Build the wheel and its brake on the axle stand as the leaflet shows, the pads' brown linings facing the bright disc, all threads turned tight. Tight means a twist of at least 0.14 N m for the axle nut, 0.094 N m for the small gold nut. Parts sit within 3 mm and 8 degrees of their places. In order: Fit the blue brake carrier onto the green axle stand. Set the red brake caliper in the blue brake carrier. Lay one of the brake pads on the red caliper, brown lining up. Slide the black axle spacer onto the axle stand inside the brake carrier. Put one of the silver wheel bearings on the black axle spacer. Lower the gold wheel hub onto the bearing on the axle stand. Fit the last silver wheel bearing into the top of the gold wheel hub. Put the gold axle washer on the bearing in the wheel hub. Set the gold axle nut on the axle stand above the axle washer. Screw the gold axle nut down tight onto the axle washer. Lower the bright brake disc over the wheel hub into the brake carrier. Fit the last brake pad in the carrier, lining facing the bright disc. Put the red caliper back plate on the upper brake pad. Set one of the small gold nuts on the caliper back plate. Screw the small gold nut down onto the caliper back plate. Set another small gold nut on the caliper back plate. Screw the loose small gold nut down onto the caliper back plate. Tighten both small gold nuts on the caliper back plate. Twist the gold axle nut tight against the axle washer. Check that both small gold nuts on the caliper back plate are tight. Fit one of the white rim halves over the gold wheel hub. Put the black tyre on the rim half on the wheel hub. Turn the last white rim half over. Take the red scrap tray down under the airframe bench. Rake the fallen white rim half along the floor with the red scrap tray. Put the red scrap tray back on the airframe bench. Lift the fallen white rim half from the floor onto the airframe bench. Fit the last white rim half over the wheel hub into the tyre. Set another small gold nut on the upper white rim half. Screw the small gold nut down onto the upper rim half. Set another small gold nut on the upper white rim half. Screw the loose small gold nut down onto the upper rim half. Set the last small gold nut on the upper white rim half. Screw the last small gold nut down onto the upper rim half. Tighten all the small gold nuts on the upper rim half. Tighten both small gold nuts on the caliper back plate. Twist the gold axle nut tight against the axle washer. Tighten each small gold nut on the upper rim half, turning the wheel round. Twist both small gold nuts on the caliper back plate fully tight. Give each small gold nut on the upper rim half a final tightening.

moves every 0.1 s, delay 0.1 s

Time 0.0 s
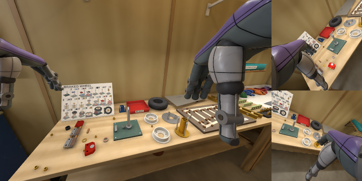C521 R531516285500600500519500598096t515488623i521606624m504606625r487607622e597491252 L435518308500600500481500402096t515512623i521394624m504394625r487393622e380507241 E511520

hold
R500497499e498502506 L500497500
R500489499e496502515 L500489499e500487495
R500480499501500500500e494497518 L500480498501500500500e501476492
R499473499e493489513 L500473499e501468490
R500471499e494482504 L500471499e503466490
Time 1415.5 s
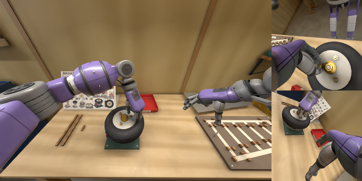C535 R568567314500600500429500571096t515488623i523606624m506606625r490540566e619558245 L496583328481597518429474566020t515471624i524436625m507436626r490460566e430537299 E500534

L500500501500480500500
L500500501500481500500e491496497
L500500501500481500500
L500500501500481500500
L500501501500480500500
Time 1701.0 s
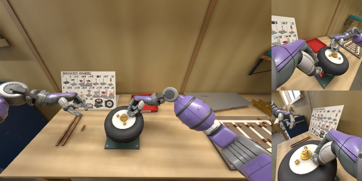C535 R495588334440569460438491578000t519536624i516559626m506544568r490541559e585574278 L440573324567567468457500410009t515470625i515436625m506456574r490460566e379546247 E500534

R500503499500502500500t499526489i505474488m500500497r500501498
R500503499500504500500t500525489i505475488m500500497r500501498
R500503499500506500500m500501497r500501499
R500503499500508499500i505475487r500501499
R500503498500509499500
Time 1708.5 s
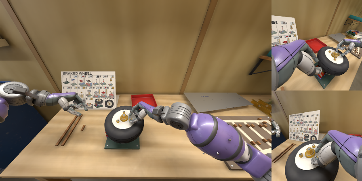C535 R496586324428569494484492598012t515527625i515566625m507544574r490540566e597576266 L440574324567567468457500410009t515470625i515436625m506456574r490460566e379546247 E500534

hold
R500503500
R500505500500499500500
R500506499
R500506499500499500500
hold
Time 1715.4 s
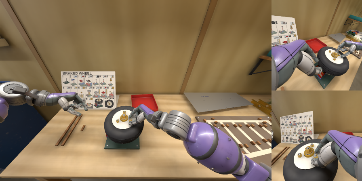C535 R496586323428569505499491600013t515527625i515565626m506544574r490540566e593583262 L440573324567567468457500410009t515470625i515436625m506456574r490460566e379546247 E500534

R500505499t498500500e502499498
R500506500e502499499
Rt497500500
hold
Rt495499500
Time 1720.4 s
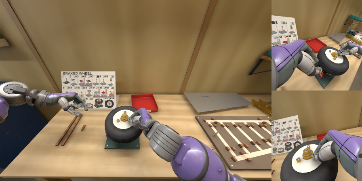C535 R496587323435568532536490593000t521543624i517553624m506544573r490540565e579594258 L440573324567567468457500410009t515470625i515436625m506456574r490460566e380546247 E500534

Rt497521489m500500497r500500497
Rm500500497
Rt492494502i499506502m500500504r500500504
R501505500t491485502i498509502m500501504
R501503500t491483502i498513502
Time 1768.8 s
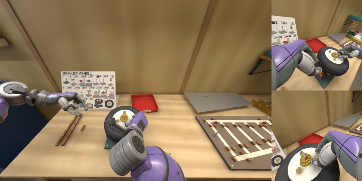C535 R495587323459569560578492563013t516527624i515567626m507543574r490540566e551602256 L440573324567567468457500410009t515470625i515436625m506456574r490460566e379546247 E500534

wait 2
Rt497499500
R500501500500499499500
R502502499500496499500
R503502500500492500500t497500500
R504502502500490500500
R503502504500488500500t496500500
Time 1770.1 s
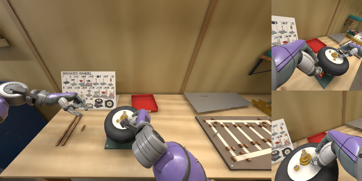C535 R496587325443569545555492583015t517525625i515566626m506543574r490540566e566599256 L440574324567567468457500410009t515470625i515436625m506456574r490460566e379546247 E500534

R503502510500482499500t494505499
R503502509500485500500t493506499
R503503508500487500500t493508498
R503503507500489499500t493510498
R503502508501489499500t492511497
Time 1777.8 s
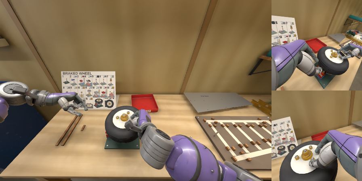C535 R496586323440569540548492587019t517519626i515564625m507543574r490540566e578590266 L440573324567567468457500410009t515470625i515436625m506456574r490460566e379546247 E500534

Rt495516497
Rt496517497
Rt496519496
Rt497520496
R501504506501501499500t497521495
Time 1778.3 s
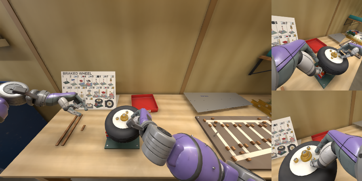C535 R496586323439569539547492588017t514522625i515564625m507543574r490540566e579589266 L440573324567567468457500410009t515470625i515436625m506456574r490460566e379546247 E500534

R501504506t498521495
Rt499520495
Rt500517496
Rt501509498
Rt501502500
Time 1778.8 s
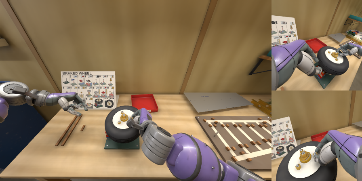C535 R497587324440570539548491588000t513542621i515566626m507543574r490540566e579589266 L440573324567567468457500410009t515470625i515436625m506456574r490460566e379546247 E500534

Rt501498501
R499500500t501493501i500499499
R499498501500498500500t501490502e504496502
R500497502500495500500t501489502e509493503
R501498503500491500500t501491502e517489501
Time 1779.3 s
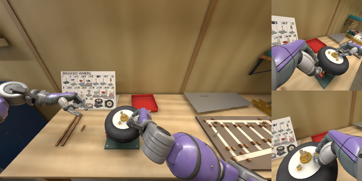C535 R496587325439570539546491588005t514535623i515567625m507543574r490540566e580589266 L440573324567567468457500410009t515470625i515436625m506456574r490460566e379546247 E500534

R502500504500487500500t501494501
R502500505500484500500
R501500505500484501500
R501499505500485501500i500501500
R501500505500487500500
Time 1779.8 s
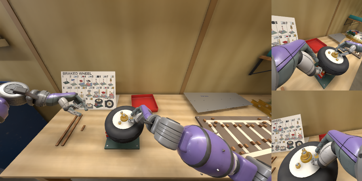C535 R496587326432569523523491597012t515528624i515566625m507543574r490540566e590582266 L440574324567567468457500410009t515470625i515436625m506456574r490460566e379546247 E500534

R501500503500492500500
hold
hold
hold
R500502499
R500503499500501500500
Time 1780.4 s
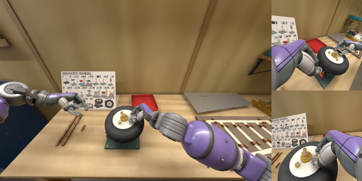C535 R497587327430569516514491599012t515528624i515566625m507543574r490540566e594579266 L440574324567567468457500410009t515470625i515436625m506456574r490460566e379546247 E500534

R500504499
R499504500
R499504500t498499501
hold
hold
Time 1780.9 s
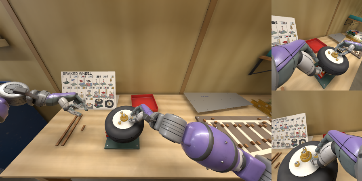C535 R497587327430569517514491599011t517529624i515566625m507543574r490540566e594579266 L440574324567567468457500410009t515470625i515436625m506456574r490460566e379546247 E500534

Rt496497501
hold
Rt495496500
hold
Rt494496500
R500504500
Rt494496501
Rt493496501
Rt495500500i499499500
Rt497504500i500497500
Rt498504500
Rt498504500i501496500
Rt497505500
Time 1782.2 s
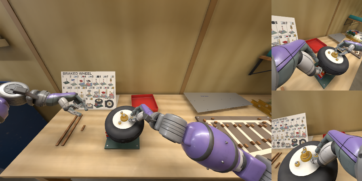C535 R497587327429569516514491599008t518531625i515564625m507543574r490540566e594579266 L440574324567567468457500410009t515470625i515436625m506456574r490460566e379546247 E500534

Rt497505500i500497501
Rt497505500i500497501
Rt496501499i500495500
Ri500493499
Rt497507498i501494498
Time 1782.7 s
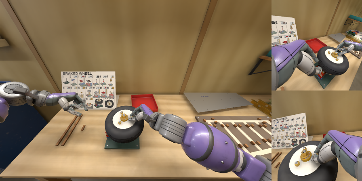C535 R497588327429569516514491599002t519535625i516560626m507543574r490540566e594579266 L440574324567567468457500410009t515470625i515436625m506456574r490460566e379546247 E500534

Rt498513496i502490496m500500497r500500497
Rt498518494i502486494
Ri502486495m500500497r500500497
Rt498515495m500500497r500500497
Rm500500497
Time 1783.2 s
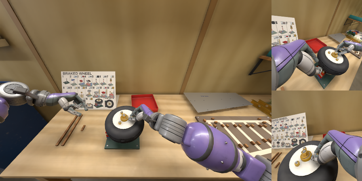C535 R497588327429569516514491599000t519536624i516559625m507544571r490540563e594579266 L440574324567567468457500410009t515470625i515436625m506456574r490460566e379546247 E500534

Rm500500497r500500497
hold
R500502501500501500500t498518493i503483493m500500497r500501497
R500502500500503500500t500527488i505474488m500500497
R500502500500505499500t500528487i505473487m500500497r500501498
R499502500499507499500m500501497r500501498
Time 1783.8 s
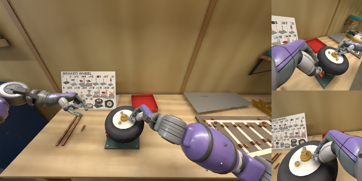C535 R497588327430569518517491598000t518541623i516556624m507544565r490541558e593580265 L440574324567567468457500410009t515470625i515436625m506456574r490460566e379546247 E500534

R499503499499509499500t499521490
R501506498499511499500i503481490r500501499e488511500
R501507498499512500500e486512500
R501507498499513499500t494493503i498505502m499499511r500498510e483513499
R501507498499514499500t493496503i498507502e480513499
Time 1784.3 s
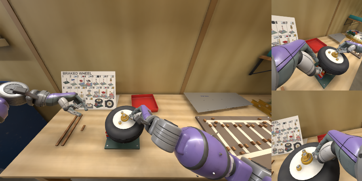C535 R496586327434568530533491594000t521546621i518552623m507545563r490542556e587584266 L440573324567567468457500410009t515470625i515436625m506456574r490460566e380546247 E500534

R501507498499515499500
R501507499498514499500t496501500i499503501
R501506499499510499500t498510496i501489497m500500499r500500499
Rt498520490i504477490m500500497r500500497
Rt498525488i505473487
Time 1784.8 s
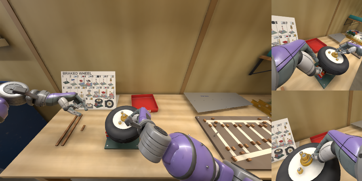C535 R496587326441568543552490585000t521543624i516557625m506544573r490540565e577590266 L440573324567567468457500410009t515470625i515436625m506456574r490460566e380546247 E500534

Rt498520490m500500497r500500497
R500503499499500500500m500500497r500500497
Rm500500497
Rt491493504i499503503m500500505r500500505
hold
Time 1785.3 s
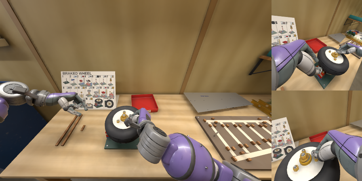C535 R496588326442569543552491585000t525550621i517549623m506544569r490540561e577590266 L440573324567567468457500410009t515470625i515436625m506456574r490460566e379546247 E500534

Ri500501502
Rt490487501i499507500m500500501r500500501
Rt491481500i498514500
R500502500t490476500i498514500
Rt489476501i499508500
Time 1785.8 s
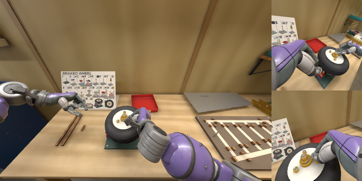C535 R496587327442569543552491585000t522541622i515561626m506544574r490540566e577590266 L440573324567567468457500410009t515470625i515436625m506456574r490460566e379546247 E500534

Rt488477501
R500504497t488481501
Rt487484501
Rt486487501
Rt489491501
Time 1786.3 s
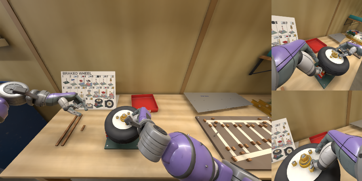C535 R497587327442569543552492585018t515522623i515566626m506544574r490540566e577590267 L440573324567567468457500410009t515470625i515436625m506456574r490460566e379546247 E500534

Rt490494501
Rt490496501
Rt491497501
Rt491498500
Rt491498500
Rt491499500
R499503500t497505500i500499500
R500498501t500507499i501494499
R500493502500498499500t500505499i500499500
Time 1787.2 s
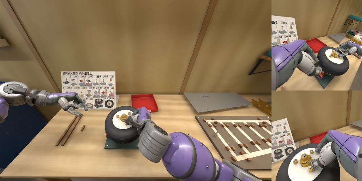C535 R496586326441569543552492585016t515524625i515566626m506544574r490540566e577590267 L440573324567567468457500410009t515470625i515436625m506456574r490460566e379546247 E500534

R501489503499495500500t501504499
R503491503498490500500t501501500
R505493504497485501500e525483503
R505496505496482501500e530480501
R505498506496482501500e528481500
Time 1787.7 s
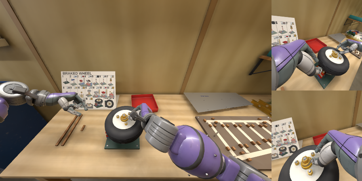C535 R497583327436570532540494591010t515529625i515564626m506544574r490540566e582586269 L440573324567567468457500410009t515470625i515436625m506456574r490460566e379546247 E500534

R504498506497482501500e525481500
R503499506498481501500e522481501
R501498507498481501500e518481503
R500499508499481501500e514482505
R499500507499482501500
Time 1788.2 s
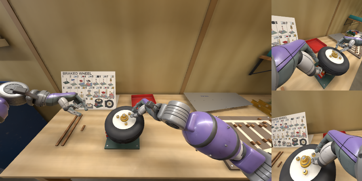C535 R498582329429570506508500600010t515529625i515564626m506544574r490540566e594576270 L440574324567567468457500410009t515470625i515436625m506456574r490460566e379546247 E500534

R499501507500482500500
R498500507500481500500
R497500507501481501500
R496501506501482501500
R495502505502482501500
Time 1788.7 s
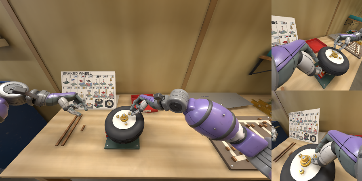C535 R498582332430570482474500597010t515529625i515564626m506544574r490540566e596568274 L440573324567567468457500410009t515470625i515436625m506456574r490460566e379546247 E500534

R494502504503481501500
R493502503503481502500
R493503503503483502500
R493505502504485502500
R495508501503489502500
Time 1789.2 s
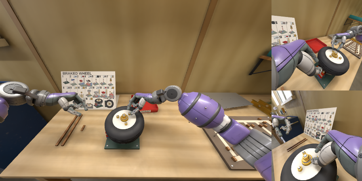C535 R495583334438569463445494583010t515529625i515564626m506544574r490540566e590567280 L440573324567567468457500410009t515470625i515436625m506456574r490460566e379546247 E500534

R498510500
R500509500500499500500
R500505500
R500502500
hold
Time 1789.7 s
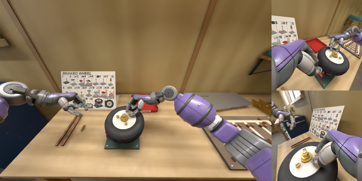C535 R494586334440569459437491577010t515529625i515564626m506544574r490540566e587570281 L440573324567567468457500410009t515470625i515436625m506456574r490460566e379546247 E500534

hold
R500501500
R500503500500501500500
R501504501
R501505501500501499500
